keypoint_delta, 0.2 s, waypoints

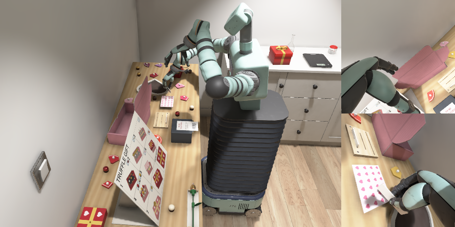R -13 994 1561, 0 100 -4, -88 -2 -47, 0, tips 13 34 104, 20 46 105, 5 45 105. L 33 641 1212, 0 100 0, 100 0 -6, 81, tips 13 10 103, 18 -89 104, 3 -90 105. Base. Camera 1874, 0 61 79, 100 0 0

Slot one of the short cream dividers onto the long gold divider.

R509500550501500502503500498t501509497i499496498m500495497 L500500501500500498500500498 B500499500
